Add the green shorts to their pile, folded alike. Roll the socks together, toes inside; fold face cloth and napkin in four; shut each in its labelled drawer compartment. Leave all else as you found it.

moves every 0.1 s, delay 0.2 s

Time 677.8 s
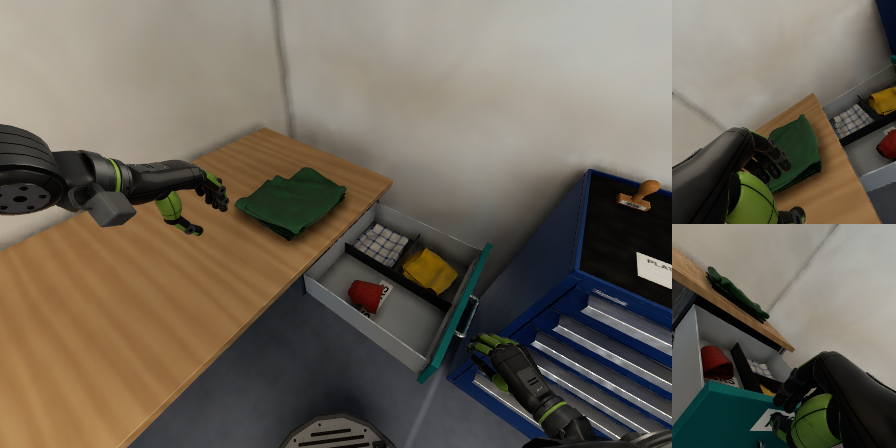C545 R577648297480582554472442577006t515539623i521559624m504560624r487558622l472560610e633559248 L446571330510598518452521415040t515481624i521426625m504426625r487425622l473423609e370547255 E494546

R499529498504500501500t499495502i500501501m500499501
R500521499t500494503i500503502m500503502
R500514499501500500500i500502501m500503501
R500507500501500500500t500495502i500500501m500501501
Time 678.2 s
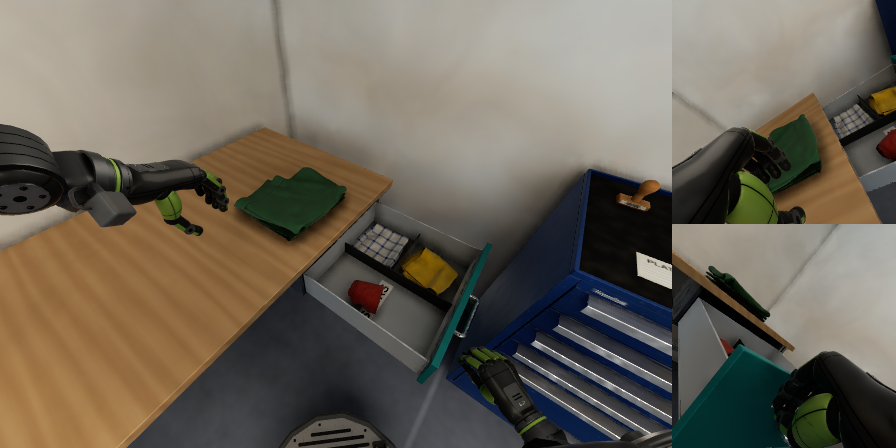C545 R577664296478576561474435572000t515543622i521556624m504555624r487558622l472560610e629576240 L446571330510598518452521415040t515481624i521426625m504426625r487425622l473423609e370547256 E494546

hold
hold
Rt500499500
hold
hold
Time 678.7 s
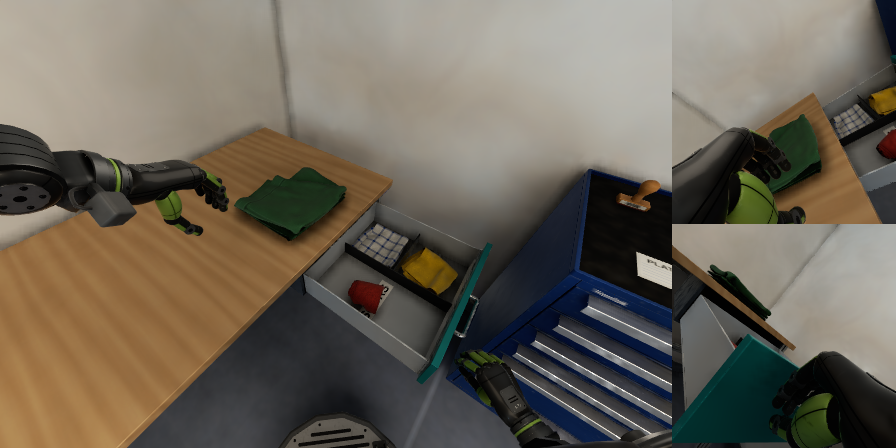C545 R577667296478576562474434571006t515536625i521557626m504557626r487558622l472560610e628580239 L446571330510598518452521415040t515481624i521426625m504426625r487425622l473423609e370547256 E494546

hold
R499499500
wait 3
R498499501
R496499503
R494499504
R493500504501499501500
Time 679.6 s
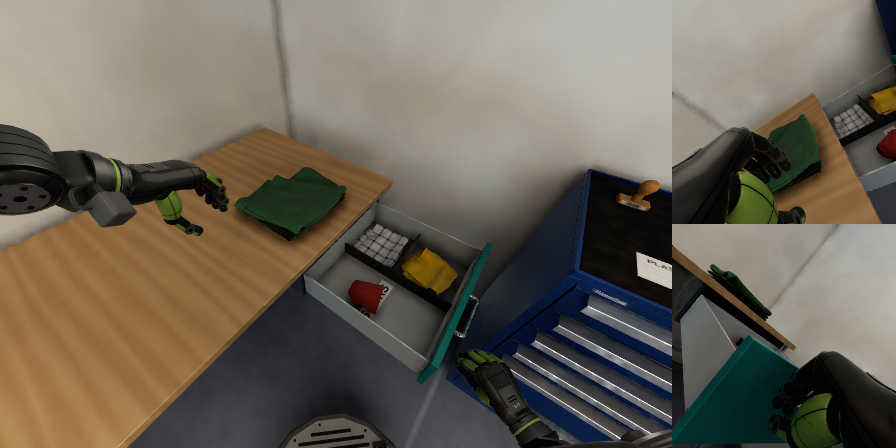C545 R576666296478576562474434571006t515536624i521557626m504557626r487558622l472560610e628580239 L446571330510598518452521415040t515481624i521426625m504426625r487425622l473423609e370547256 E494546

R493500505
R494499505
R494499505
R494499505500499500500
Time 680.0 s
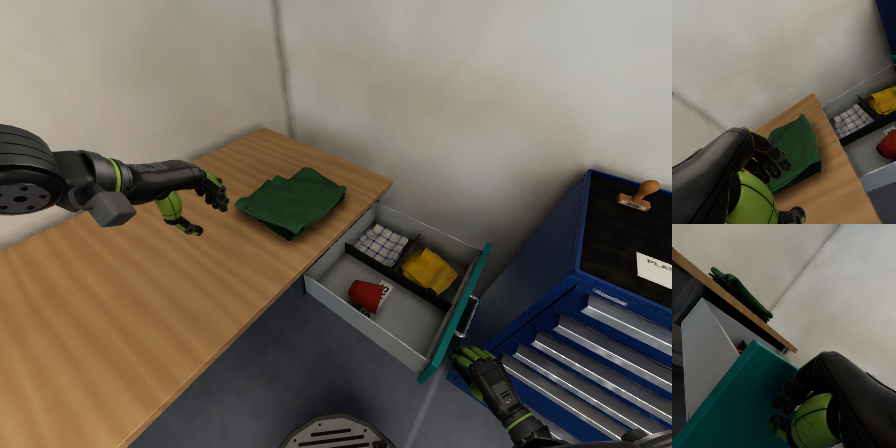C545 R573667299477575562474434570006t515536624i521557626m504557626r487558622l472560610e627582239 L446571330510598518452521415040t515481624i521426625m504426625r487425622l473423609e370547256 E494546

R494499504
R494499504
R493499505501500500500
R492499506501499500500i501502500
